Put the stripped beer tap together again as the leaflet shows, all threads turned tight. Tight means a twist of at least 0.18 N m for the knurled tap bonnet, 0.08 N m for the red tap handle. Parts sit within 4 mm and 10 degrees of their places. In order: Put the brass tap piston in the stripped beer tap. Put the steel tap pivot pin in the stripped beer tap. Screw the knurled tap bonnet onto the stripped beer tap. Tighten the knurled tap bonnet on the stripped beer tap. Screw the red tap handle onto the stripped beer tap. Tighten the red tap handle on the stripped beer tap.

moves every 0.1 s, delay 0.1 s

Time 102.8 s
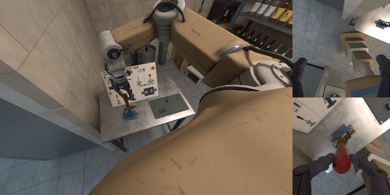C554 R467616336500600501585501447022t500481646i500520646e516524341 L398528264500600500576500564126t500575646i500426647e424468211 E460554

R500498497499552500500e497499498
R500498497499552500500
R499498497500552500500e498500499
R499498498500552500500
R499498498500553500500e497499498
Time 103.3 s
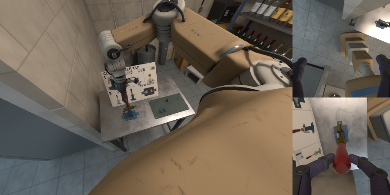C554 R467616336500600500502500400022t500481646i500520646e516524341 L398528264500600500576500564126t500575646i500426647e424468211 E460554

R499498498500553500500
R499498498500553500500e497498498
R499498498500553501500
R499498498500553501500e499498499
R499498499500554500500
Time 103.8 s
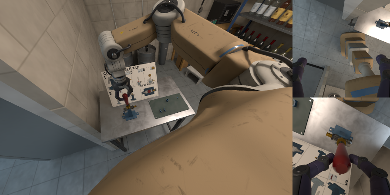C554 R467616336500600500417500445022t500481646i500520646e516524342 L398528265500600500576500564126t500575646i500426647e424468212 E460554

R499498499500553500500e498500499
R499498499500554501500e500499500
R499498499500553501500e499497499
R499498500500553500500
R500498500500549500500e499504500
